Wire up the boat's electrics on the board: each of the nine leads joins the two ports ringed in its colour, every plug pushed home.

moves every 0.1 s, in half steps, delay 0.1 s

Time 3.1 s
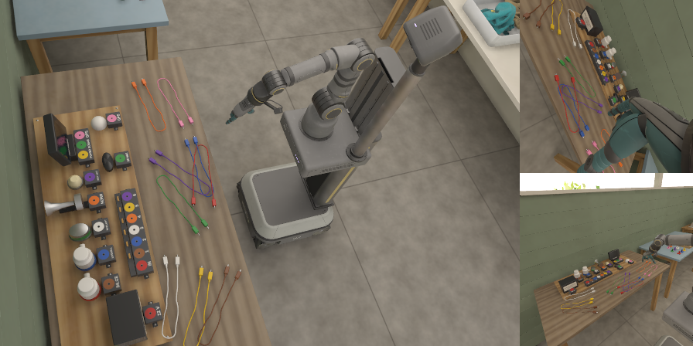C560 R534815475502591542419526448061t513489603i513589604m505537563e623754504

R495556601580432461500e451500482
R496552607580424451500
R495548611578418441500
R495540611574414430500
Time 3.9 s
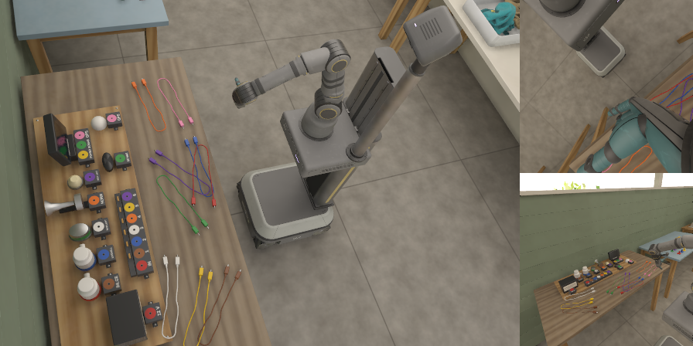C560 R532829516470534589532592476061t513489603i513589604m505537563e601756503

R493526582532424403500e443520531
R493526572524432403500e448522536
R495526564517438408500e455522540
R496524556512446415500e463522539
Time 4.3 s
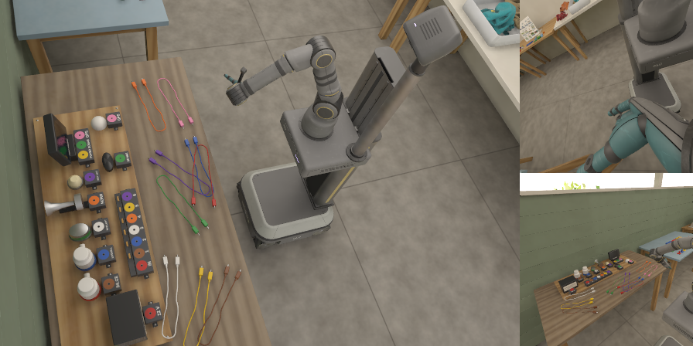C560 R530834528455541579578561512061t513489603i513589604m505537563e594759507

R500522549506454424500e471520539
R502520541502460433500e476520536
R503516533502468443500e483516531
R503514527501476455500e486514526
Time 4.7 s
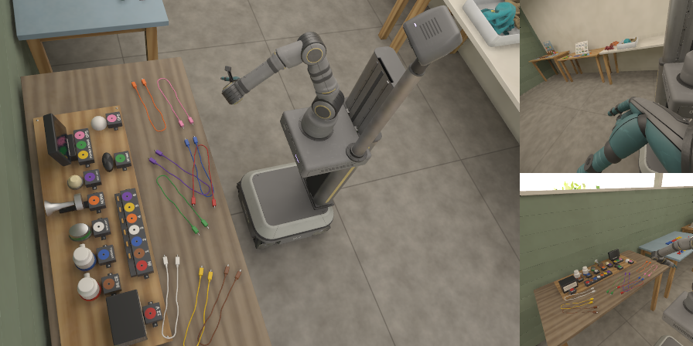C560 R531839537459562567590514542061t513489603i513589604m505537563e587764516

R502510519499484467500e490510518
R501506513498490479500e496506511
Re499502506
hold
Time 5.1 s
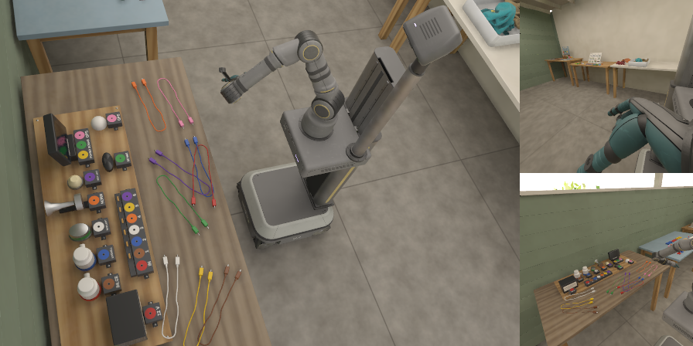C560 R531840540464568564587500549061t513489603i513589604m505537563e585765518

hold
hold
B504498500
B512495500
B522492500
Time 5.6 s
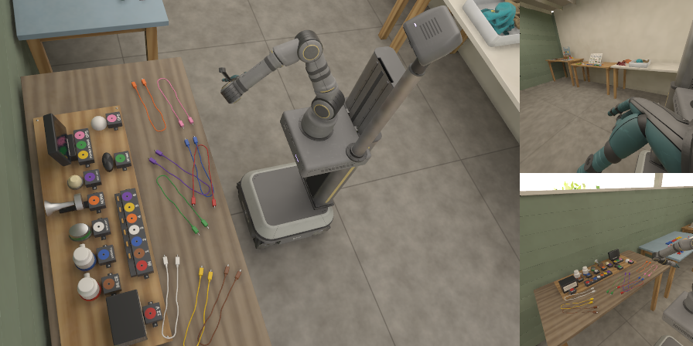C560 R531840540464568564587500549061t513489603i513589604m505537563e583765519

B531489500
B539485500
B546482500
B552480500
